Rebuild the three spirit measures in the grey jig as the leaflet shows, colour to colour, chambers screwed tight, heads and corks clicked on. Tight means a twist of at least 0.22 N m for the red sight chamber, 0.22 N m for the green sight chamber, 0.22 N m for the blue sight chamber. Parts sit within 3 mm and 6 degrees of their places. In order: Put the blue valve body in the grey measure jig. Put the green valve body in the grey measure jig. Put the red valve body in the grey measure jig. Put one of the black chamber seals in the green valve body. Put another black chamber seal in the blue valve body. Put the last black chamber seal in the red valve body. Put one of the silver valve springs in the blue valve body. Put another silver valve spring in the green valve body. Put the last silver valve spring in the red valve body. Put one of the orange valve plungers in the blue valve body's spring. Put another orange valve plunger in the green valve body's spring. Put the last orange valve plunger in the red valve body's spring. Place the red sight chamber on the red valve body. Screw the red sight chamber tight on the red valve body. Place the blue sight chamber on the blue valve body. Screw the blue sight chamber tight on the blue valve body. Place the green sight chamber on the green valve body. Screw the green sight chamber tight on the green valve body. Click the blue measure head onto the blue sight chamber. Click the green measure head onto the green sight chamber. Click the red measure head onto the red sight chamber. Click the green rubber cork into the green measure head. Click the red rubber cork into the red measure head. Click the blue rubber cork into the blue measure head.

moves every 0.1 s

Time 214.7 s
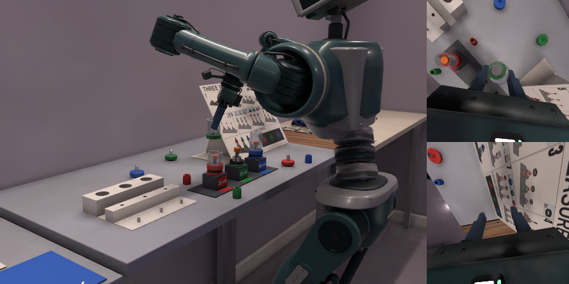C513 R550553669500600500420500560054e620522670 L499566577462593500497499600041e470498524

L537498473499489500500
L531501478
L523504483500497499500
L515506489500499499500
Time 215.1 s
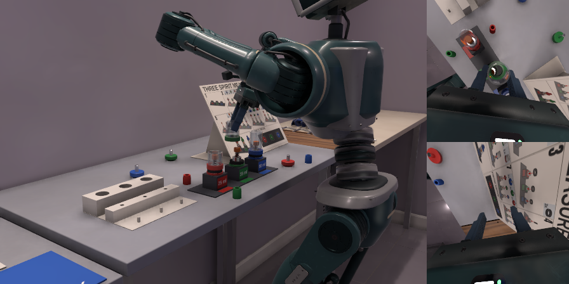C513 R550553669500600500420500560054e620522670 L512566567462593496487499599041e473495529

L508507495
L504505498
hold
hold
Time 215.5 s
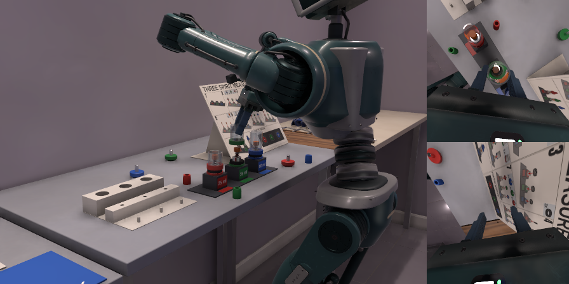C513 R550553669500600500420500560054e620522670 L514568565463593495486499599041e473496531

hold
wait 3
L500502500
L501504500
L502505500
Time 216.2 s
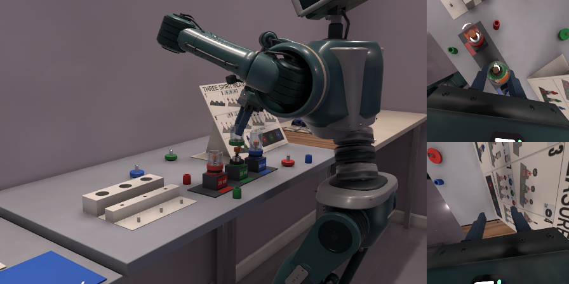C513 R550553669500600500420500560054e620522670 L514569566463593495486499599041e473497531

L501505500
L500506500
L500506500
L500506500
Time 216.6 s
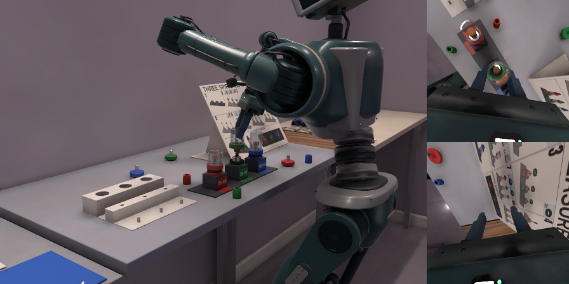C513 R550553669500600500420500560054e620522670 L514571566463593495486499599041e473498532

L501506499
L501506500
L500506500
L500506500
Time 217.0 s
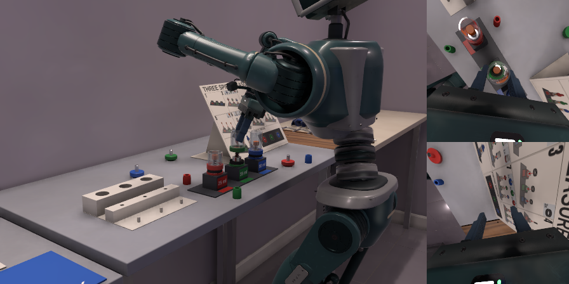C513 R550553669500600500420500560054e620522670 L515574566463593495486499599041e473500533

L500506500
L500506500
L500505500
L500505500
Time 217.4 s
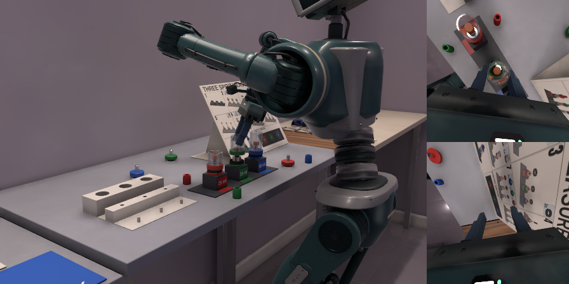C513 R550553669500600500420500560054e620522670 L515576565463593495486499599041e473501534

L500506500
L500506500e502500503
L500506500
L500505500
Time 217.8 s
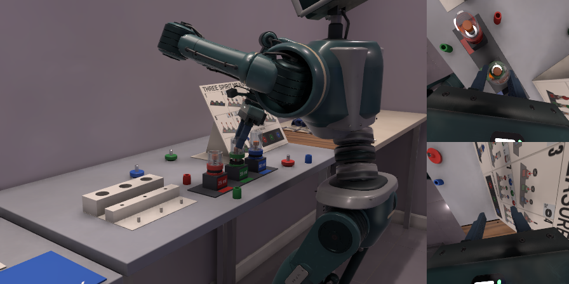C513 R550553669500600500420500560054e620522670 L515579565463593495486499599041e473502535

L500504500
hold
hold
L500501501501500500514
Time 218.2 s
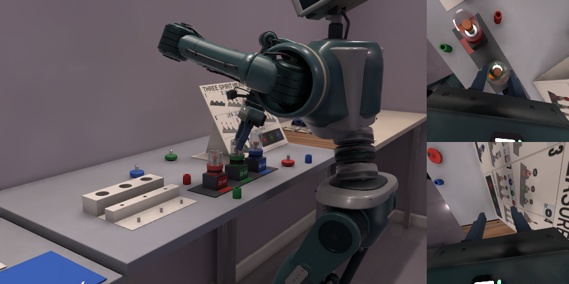C513 R550553669500600501420500560054e620522670 L515580565463593495486500599041e473502536

L500501500501500500510
hold
L500500500
hold
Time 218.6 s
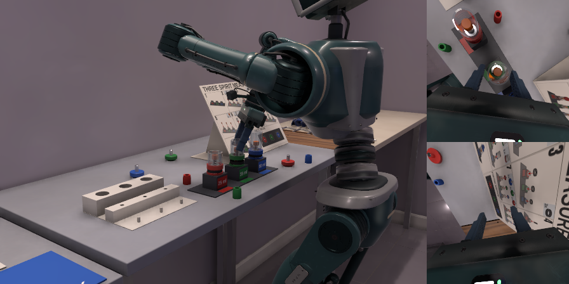C513 R550553669500600500420500560054e621522670 L515580565463593496486499599055e473502536

L500500501500500495500
L500501501501500487500
L499501500503500482500
L500502499503500481500
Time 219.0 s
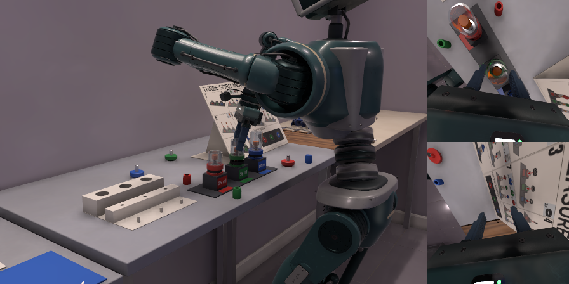C513 R550553669500600500420500560054e621522670 L514580566477597497486499599051e468505526

L501502500502500483500
L501501501502500484500
L500500500503485489500
L500500499502465495500
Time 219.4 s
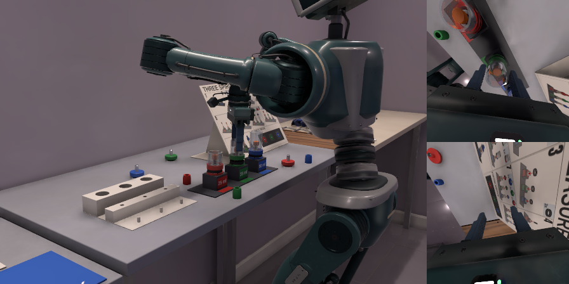C513 R550553669500600500420500560054e621522670 L515581566499600501479499598051e464511513

L500500500500452499500e500499499
L500500501500449500500
L500500500500448500500e500495499
L500501499500448500500
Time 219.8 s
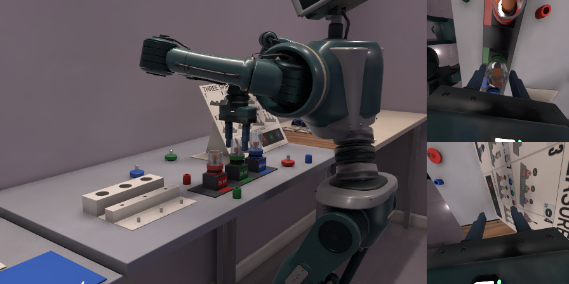C513 R550553669500600500420500560054e621522670 L515581566500600500420500560051e464510512

L500500500500449500500
L500500500500449500500
L500500500500449500500e501496501
L500500500500448500500
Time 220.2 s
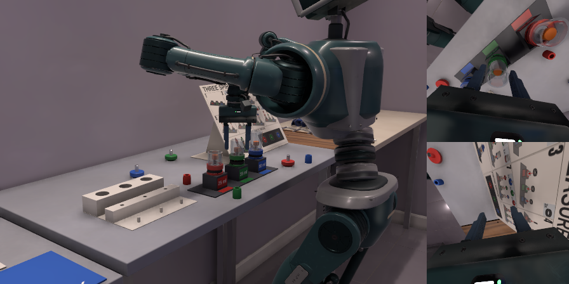C513 R550553669500600500420500560054e620522670 L515581565500600500400500490051e464509512

L500500500500448500500
L500500500500448500500
L500500500500448500500
L500500500500448500500e501494500
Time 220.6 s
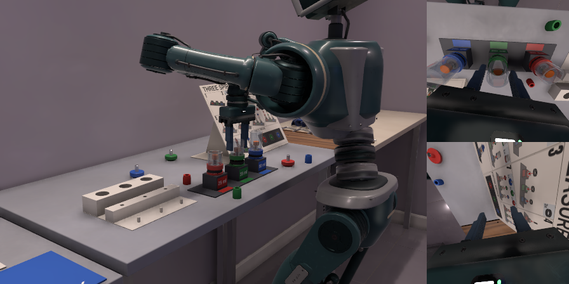C513 R550553669500600500420500560054e620522670 L515581565500600500433500426051e464509512

L500500500500448500500
L500500500500449500500
L500500500500449500500
L500500500500449500500
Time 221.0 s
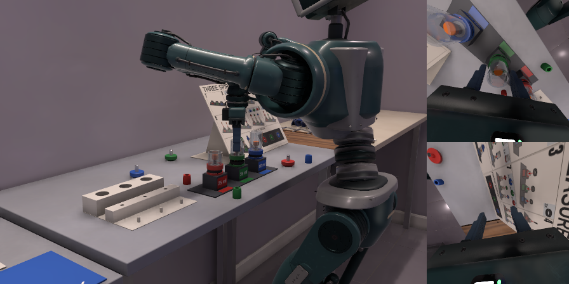C513 R550553669500600500420500560054e621522670 L515581565500600500501500400051e464508513

L500500500500463500500
L500500500500483500500
hold
L500500500500500500460
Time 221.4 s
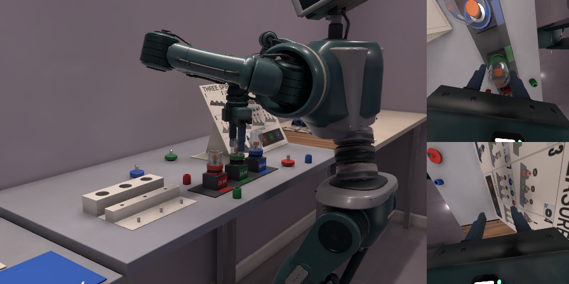C513 R550553669500600500420500560054e620522670 L515581565500600501534501406051e464508513

L500500500500500500460
L500500500500500500460
L500500500500500500490
L500500500500500500490
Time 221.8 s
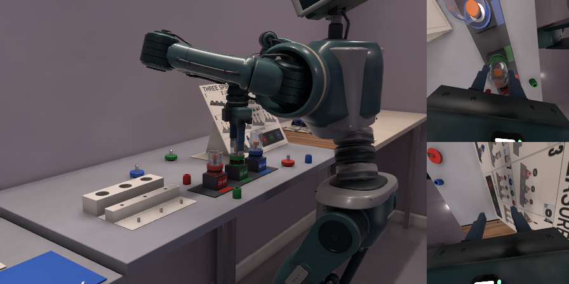C513 R550553669500600500420500560054e620522670 L515581565500600501534501406040e464508513

L500500500500500500490
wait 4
L500500500500523500500e501498501
L500500500500545500500
L501500501500555500500
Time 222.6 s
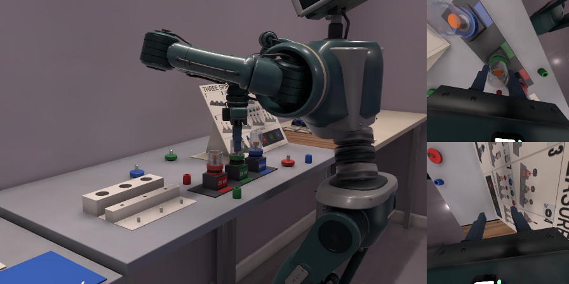C513 R550553669500600500420500560054e620522670 L515581565500600500495500400040e465507513

L500500500500556500500
L500500500500556500500e500501500
L500500500500555500500
L500500500500556500500
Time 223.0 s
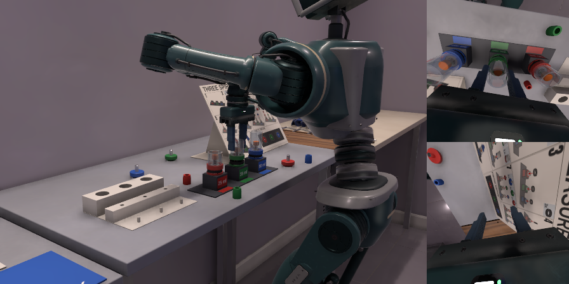C513 R550553669500600500420500560054e621522670 L515581565500600500432500427040e464508513

L500500500500556500500e499502499
L500500500500556500500
L500500500500555500500
L500500500500556500500e499501499
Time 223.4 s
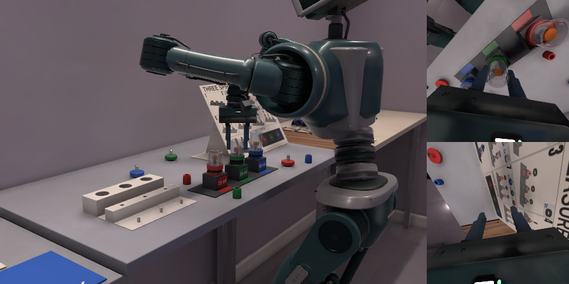C513 R550553669500600500420500560054e621522670 L515581565500600500400500499040e464510512

L500500501501555500500
L500500501501555500500
L500500501501556500500e501501501
L500500501501556500500
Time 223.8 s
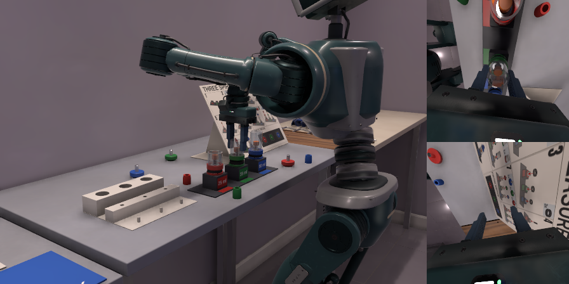C513 R550553669500600501420500560054e620522670 L515581565500600500429500571040e464511512

L500500501501556500500
L500500501501555500500
L500500501501556500500e500500499
L500500501501556500500
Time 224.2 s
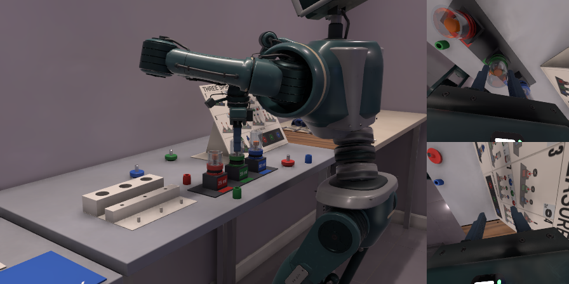C513 R550553669500600501420500560054e620522670 L515581565500600500512500599040e464511512

L500500501501556500500
L500500501501556500500
L500500501500555500500e499500499
L500500501500556500500
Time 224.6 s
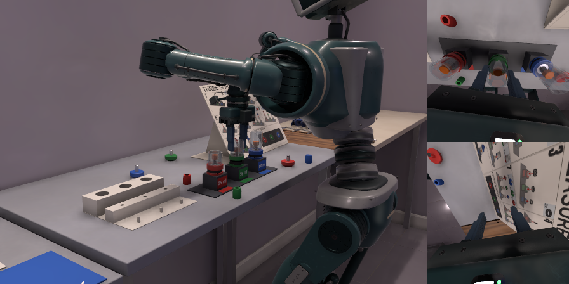C513 R550553669500600501420500560054e621522670 L515581565500600500580500560040e464512512

L500500501500556500500
L500500501501555500500e500501499
L500500501501556499500
L500500501500555500500
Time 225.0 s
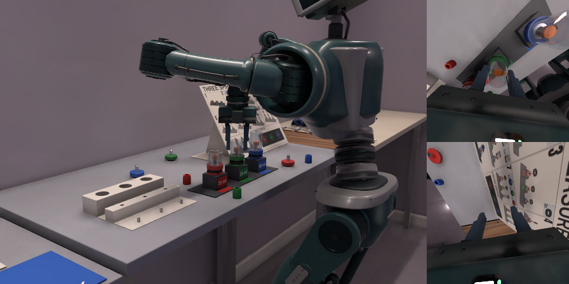C513 R550553669500600501420500560054e620522670 L514581565500600500599500485040e463513512

L501500501500552500514
L501500501500533500511
L500500500500513500500
hold
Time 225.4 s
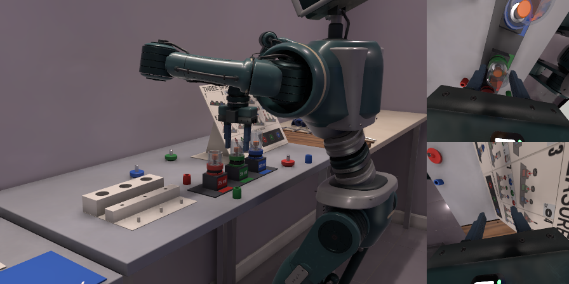C513 R550553669500600500420500560054e621522670 L515581566499600500585501448051e463514513

L500500499500496500500e500497499
L500500500500477500500e499496498
L500500500501457500500
L500500500500445500500
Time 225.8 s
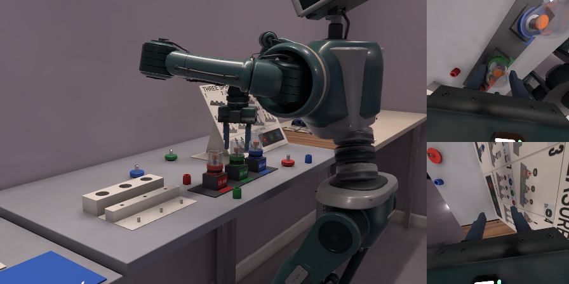C513 R550553669500600500420500560054e620522670 L515581565499600501599501486051e463513512

L500500500500443499500e501497500
L500500500500443499500
L500500500500443500500
L500500500500444500500
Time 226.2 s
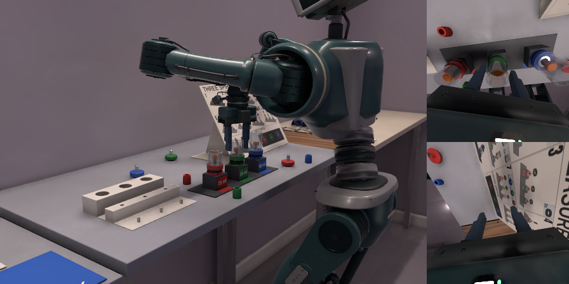C513 R550553669500600501420500560054e620522670 L515581565500600500578500562051e464512512

L500500500500443500500
L500500500500443500500e501497501
L500500500500443500500
L500500500500442500500
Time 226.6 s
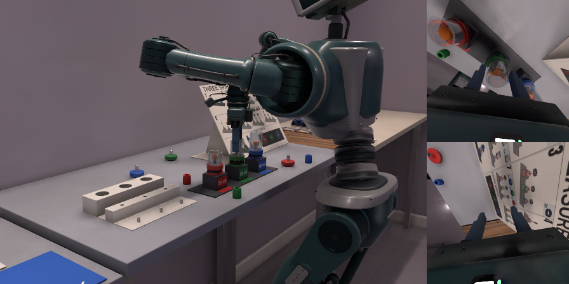C513 R550553669500600500420500560054e620522670 L515581565500600500507500600051e464511512

L500500500500444500500
L500500500500444500500e501497501
L500500500500444500500
L500500500500443500500
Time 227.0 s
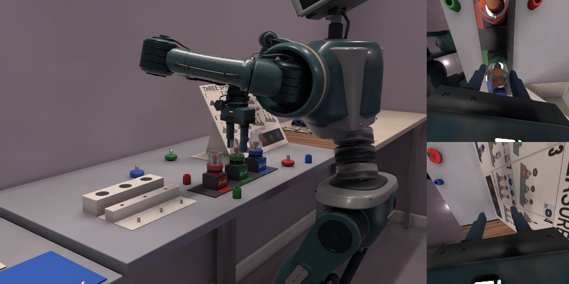C513 R550553669500600500420500560054e620522670 L515581565500600500433500574051e464511512

L500500500501443500500e501497500
L500500500500443500500
L500499500500443500500
L500500500500444500500
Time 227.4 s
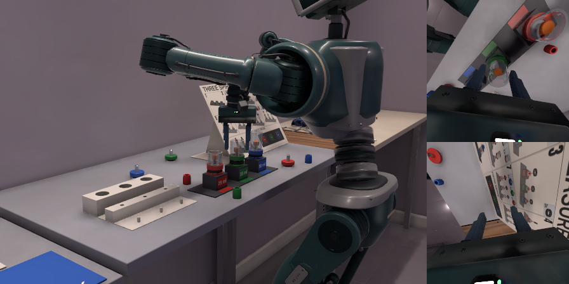C513 R550553669500600500420500560054e621522670 L515581565500600500400500501051e464510512

L500500500500444500500e501495500
L500500500500443500500
L500500500500443500500
L500500500500443500500
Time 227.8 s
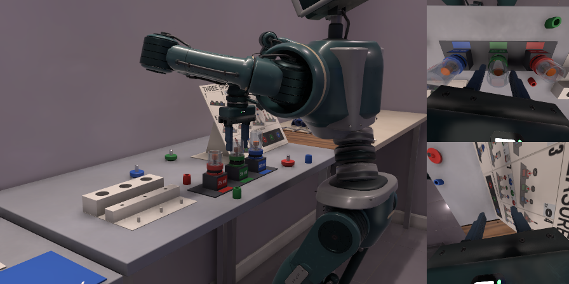C513 R550553669500600500420500560054e621522670 L515581565500600501431500428051e464509512

L500500500500443500500
L500500500500443500500e501496501
L500500500500444500500
L500500500500444500500
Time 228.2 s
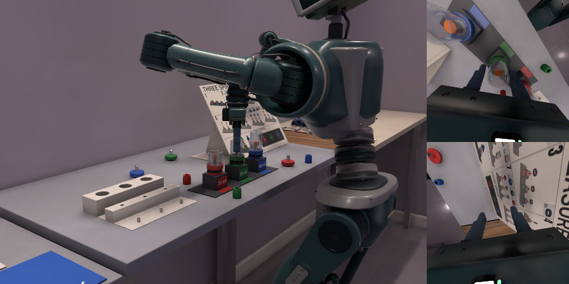C513 R550553669500600500420500560054e620522670 L515581566500600501505501400051e464508513

L500500500500446500500
L500500500500466500500
L501500500500487500500
hold
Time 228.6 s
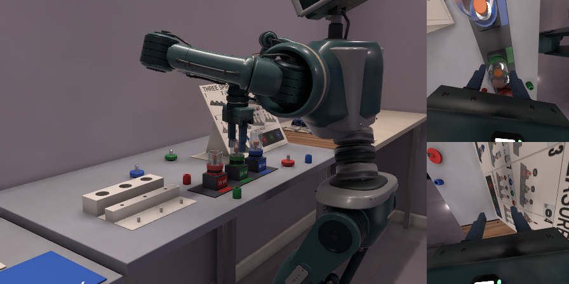C513 R550553669500600500420500560054e620522670 L515581565499600501544501410051e464508513

L500500500500500500460
L500500500500500500460
L500500500500500500460
L500500500500501500490
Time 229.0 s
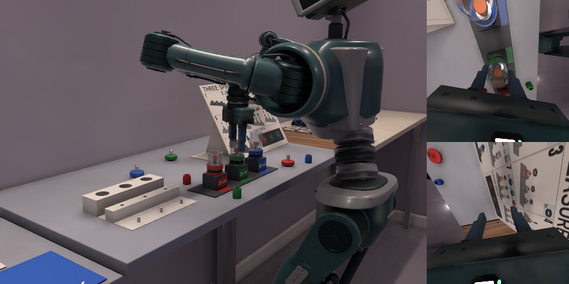C513 R550553669500600500420500560054e620522670 L515581565499600501544501410041e464508513

L500500500500501500490
L500500500500500500490
hold
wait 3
L500500500500523500500e500497499
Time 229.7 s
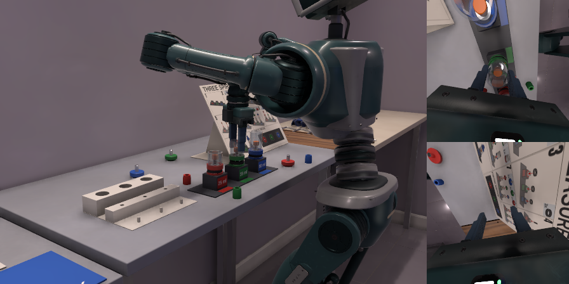C513 R550553669500600500420500560054e621522670 L515581565499600501542501409041e464508513

L500500500500545500500
L500500500500556500500
L500500500500556500500
L500500500500556500500e500501500
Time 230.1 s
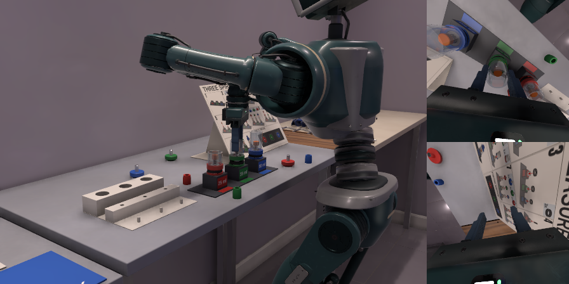C513 R550553669500600500420500560054e620522670 L515581565500600501465501406041e464509512

L500500501500556500500
L499500501500557500500
L499500501500557500500e500501500
L500500501501557500500
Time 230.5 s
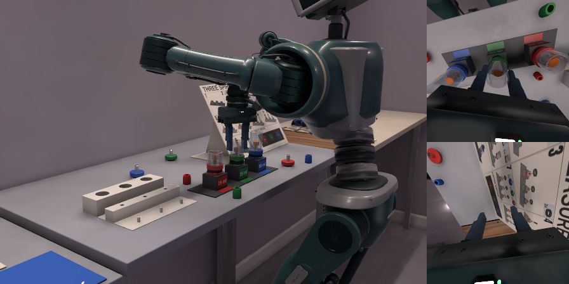C513 R550553669500600501420500560054e620522670 L515581565500600500408500462041e464510512

L500500501501557501500
L500500501501558500500
L500500501501558500500e500499499
L500500501501557500500
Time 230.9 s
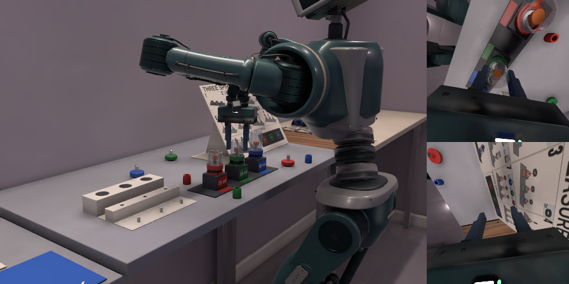C513 R550553669500600501420500560054e620522670 L515581565500600500409500542041e464510512

L500500501501557500500
L500500501500556500500
L500500501501558500500e500501499
L500500501501557500500
